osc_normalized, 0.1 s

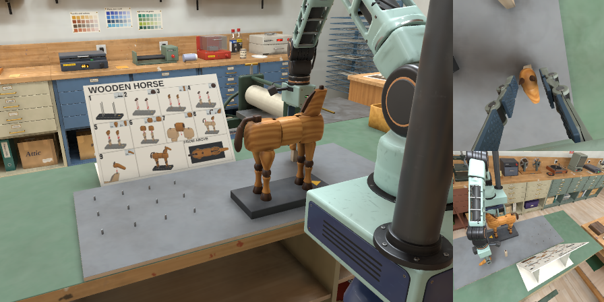R 582 -145 76, 0 0 -100, 100 0 0, 41. Base. Camera -340 495 479, 85 -37 -37, -41 -91 -2

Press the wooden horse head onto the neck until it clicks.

[0.001, 0.000, -0.010, 0.000, 0.000, 0.000, 0.40, 0.000, 0.000, 0.000]
